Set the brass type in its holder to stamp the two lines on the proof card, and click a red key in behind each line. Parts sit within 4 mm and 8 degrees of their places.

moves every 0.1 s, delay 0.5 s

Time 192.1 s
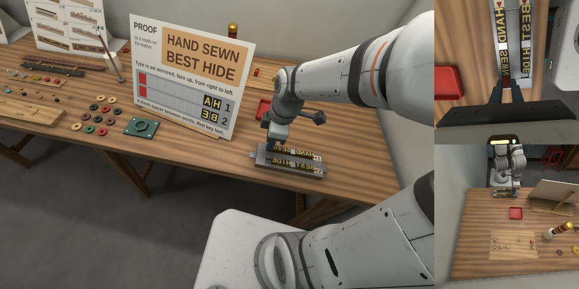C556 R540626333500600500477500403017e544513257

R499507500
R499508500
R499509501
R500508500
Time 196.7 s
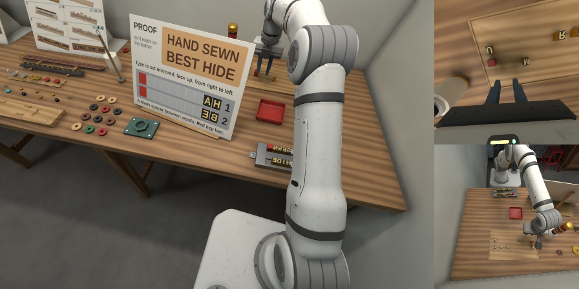C556 R546624425500600499594500465026e545553333

hold
hold
hold
R501502500
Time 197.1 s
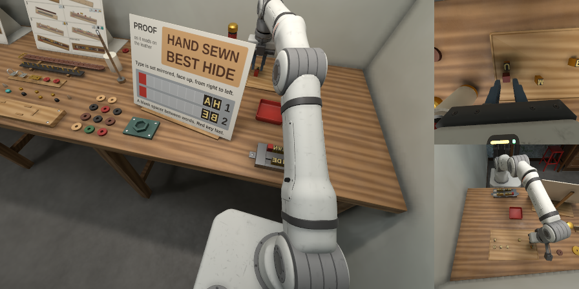C556 R542627434500600500597500476026e543566341

R501504501
R501508501
R501511501
R500510500
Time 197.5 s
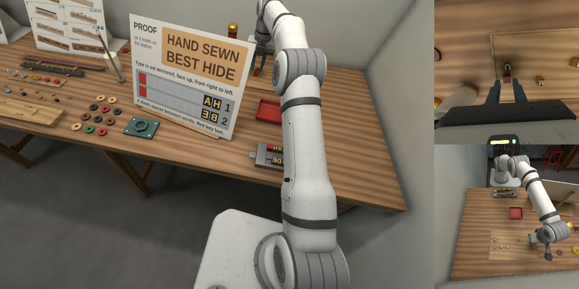C556 R542628435500600500597500476026e543566341

R500506500
hold
hold
R500500500
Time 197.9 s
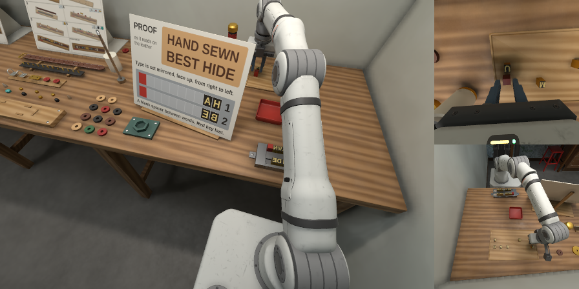C556 R542630435500600500597500476026e543566342

hold
R500500500500500500483
hold
hold
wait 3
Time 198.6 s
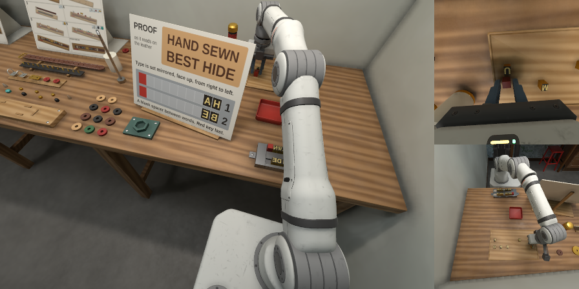C556 R543633435500600500597500476026e543567342

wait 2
R500498499
R500492499
R500483499
R500472500
R501467498
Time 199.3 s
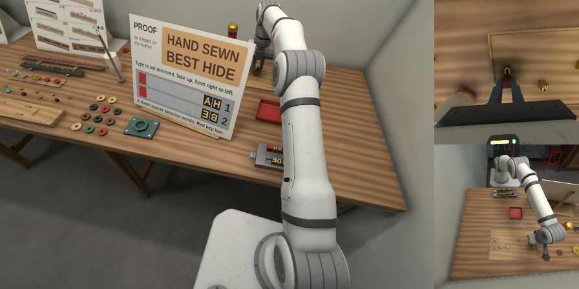C556 R543633435500600500597500476017e543567342

R503474492500502500500
R505486484500505500500
R510495470500508500500
R514498456500512500500
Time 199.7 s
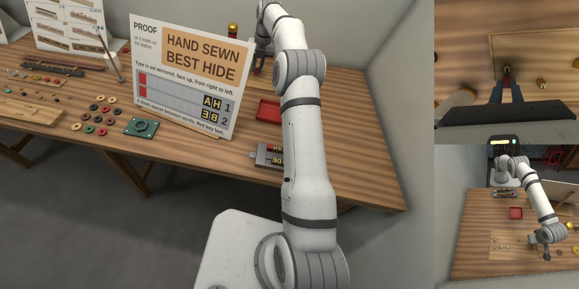C556 R543629435500600500597500476017e543566342

R516498442500516500500
R516499434500519500500
R514500429499521500500
R511500426499523500500
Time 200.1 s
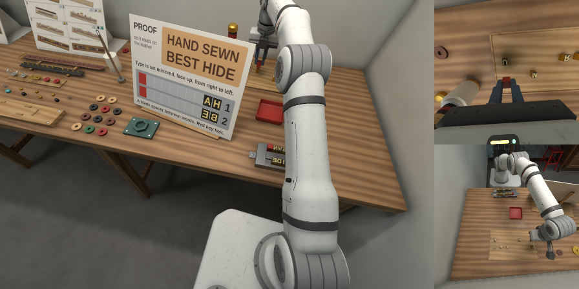C556 R544620432500600500596500473017e544561339

R506500426499525500500
R502500426499527500500
R497500426499528500500
R493500427499530500500
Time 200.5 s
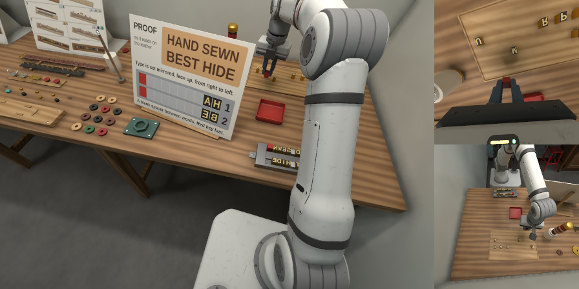C556 R550619411500600501588501453017e546538319

R488500427498531500500
R484500429498533500500
R479500430499533500500
R477500433499533500500
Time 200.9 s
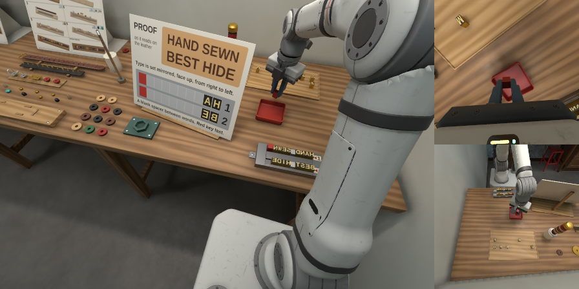C556 R553619381500600501567501426017e547522295

R477500440499530501500
R480501451499526501500
R485502466499518501500
R490505480499511500500
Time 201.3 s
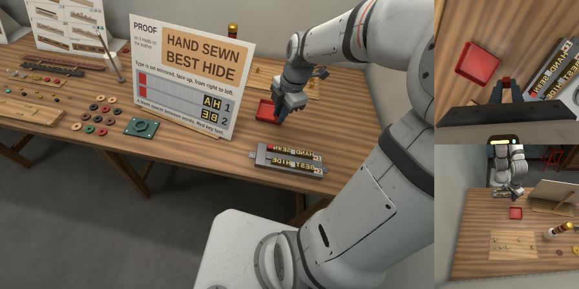C556 R548619352500600501530500404017e545514270

R494510492499505500500
R498514498
R500513500
R500509500
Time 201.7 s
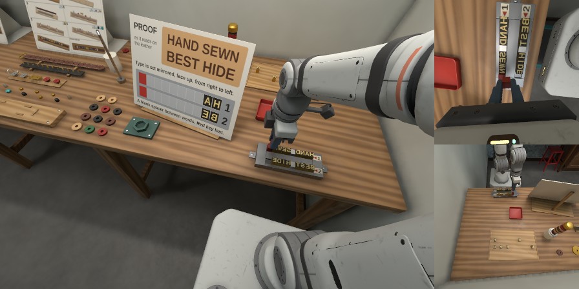C556 R540619327500600501488501401017e545513247

hold
hold
R500500500
hold
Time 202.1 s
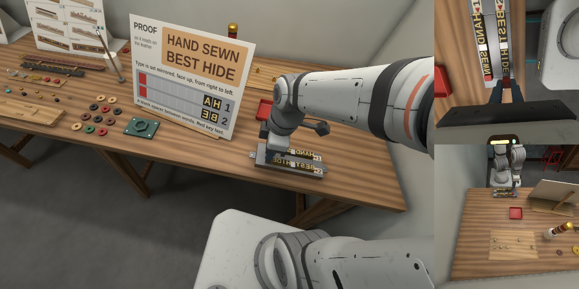C556 R537623322500600500478500402017e545513244

hold
R501501500
R502501500
R504502500
R504502499
R503503499
R502503499
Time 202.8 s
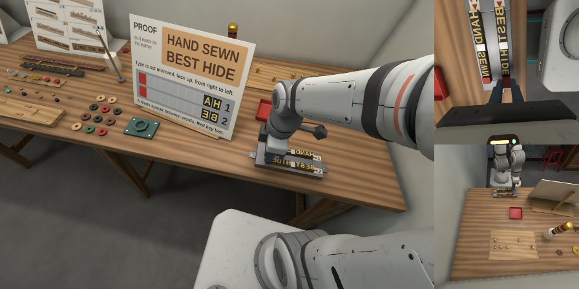C556 R537625322500600500478500402017e545513246

R501504500
R500505500
R499507500
R499508500
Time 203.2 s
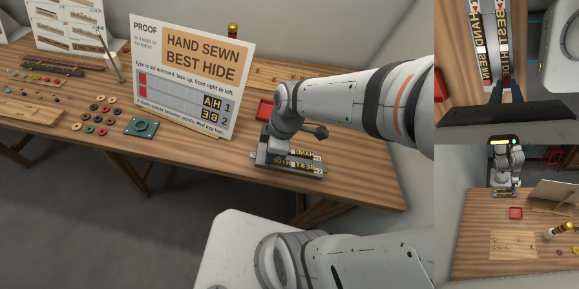C556 R538626322500600500478500402017e545513246

R499511500
R500513500
R500513500
hold
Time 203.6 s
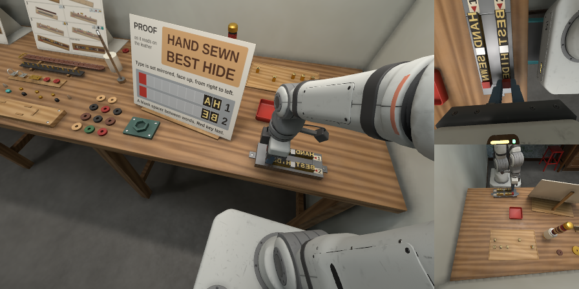C556 R539628321500600500478500402017e545513247

R500509500
R501503500
R501499500
hold
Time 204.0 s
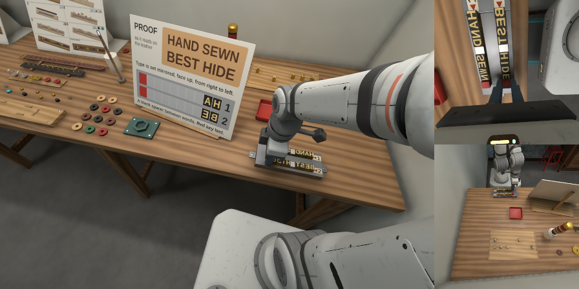C556 R538628322501600500478500402017e545513249

hold
R500496500
R500493500
R501491500
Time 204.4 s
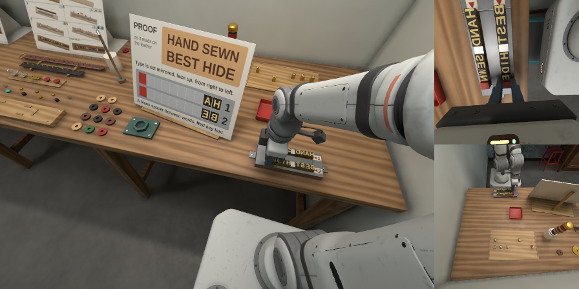C556 R538629322500600500478500402017e545513249

R500492500
R499494500
R497496500
R497498501
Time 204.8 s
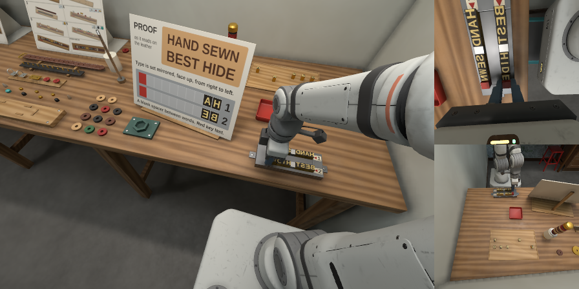C556 R538628321500600500478500402017e545513248

R498499501
hold
hold
hold
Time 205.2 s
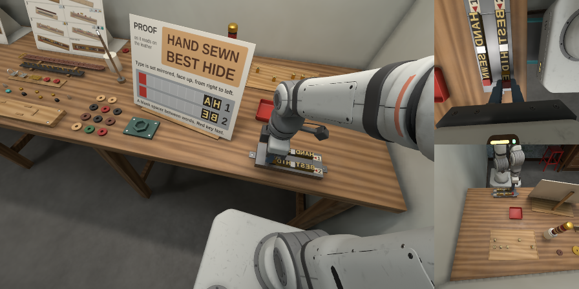C556 R538626322500600500478500402017e545513246

R500501500
R501502500
R503502499
R504502499
R503502499
R502503499
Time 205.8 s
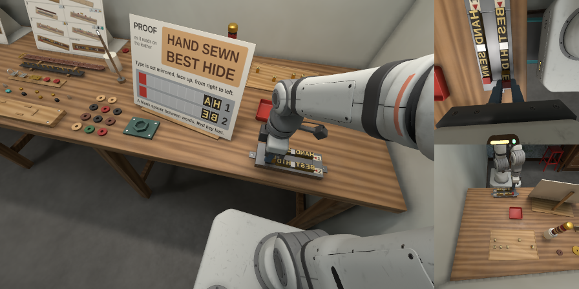C556 R537625322500600500478500402017e545513246

R501504499
R501506500
R500508500
R499509500
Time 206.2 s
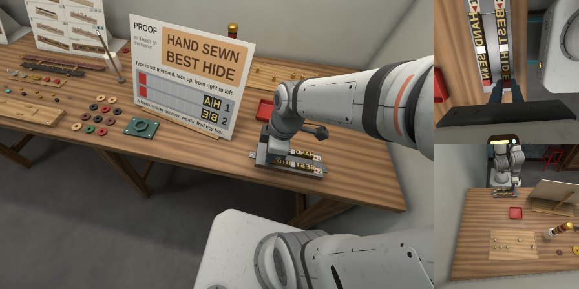C556 R538626322500600500478500402017e545513246

R499509500
R500509500
hold
hold
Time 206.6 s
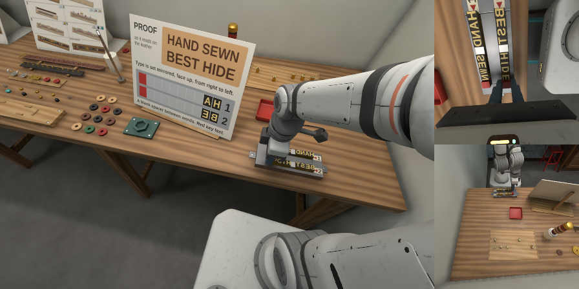C556 R538628321500600500478500402017e545513247

R500502500
R500498500
R500496500
R500495500
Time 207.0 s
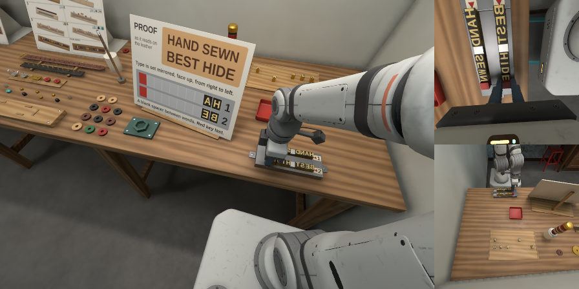C556 R538630322501600500478500402018e545513249

hold
hold
R500500500
hold
hold
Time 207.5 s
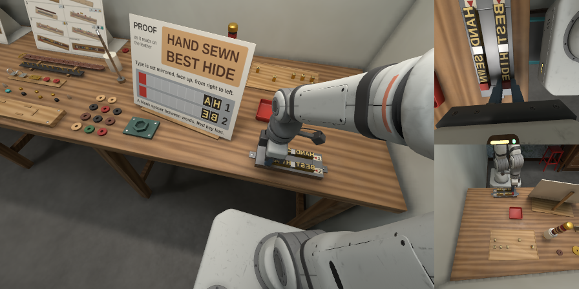C556 R538630321500600500478500402017e545513249

hold
hold
hold
hold
hold
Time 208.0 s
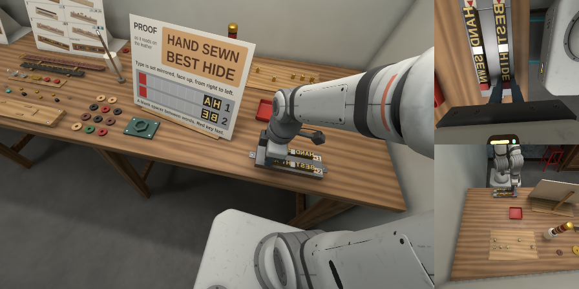C556 R538630321500600500478500402017e545513249

R500500500500500500519
hold
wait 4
R500498500
R500494500
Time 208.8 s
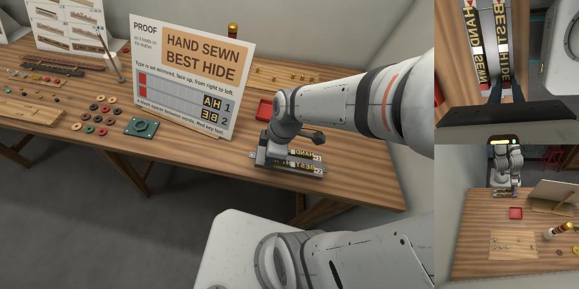C556 R538630321500600500478500402025e545513249

R500486500
R500475500
R500464500
R500455499
R500451499
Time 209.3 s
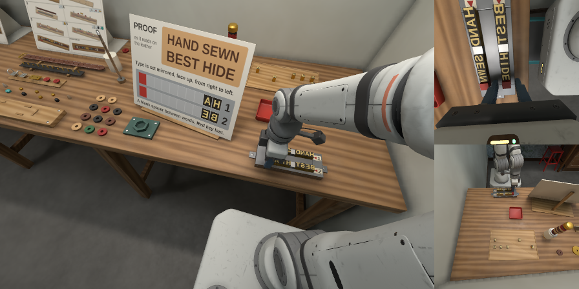C556 R538630321500600500478500402036e545513249

R500454500
R500461500
R500474500
R500487500
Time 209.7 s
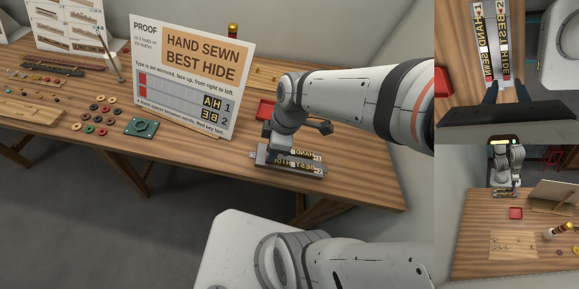C556 R538619321500600500478500402036e545513242

R500496500
hold
hold
hold
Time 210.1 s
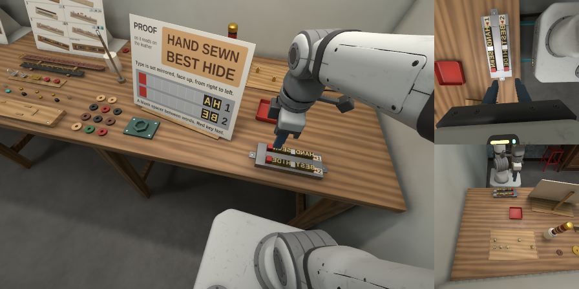C556 R538601321500600501478500402036e546515233

hold
hold
hold
hold
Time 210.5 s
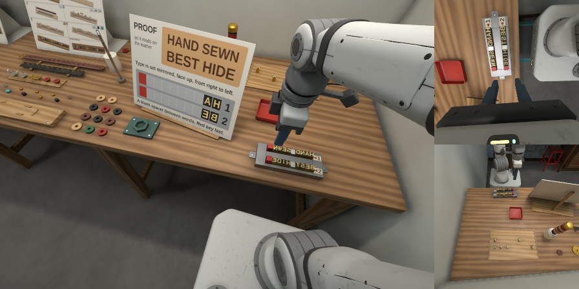C556 R538599321500600500478500402036e546515232

hold
hold
hold
hold
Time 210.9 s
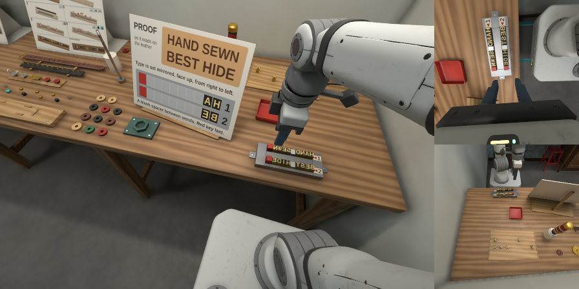C556 R538599321500600500478500402036e546515232

hold
hold
hold
hold
